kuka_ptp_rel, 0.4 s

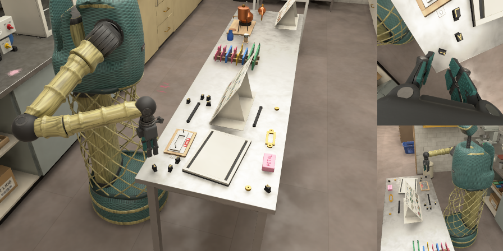R joints 131 121 43 136 69 97 164, 358 -530 127, 1 1 -100, 62 -79 0, 38. Torso joints 763. Base. Camera 733 -1677 1149, -14 79 -60, 99 17 -1

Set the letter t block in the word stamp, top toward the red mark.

PTP_REL {A1 -0.94, A2 1.17, A3 -0.07, A4 -0.55, A5 -1.12, A6 -0.64, A7 -1.10}
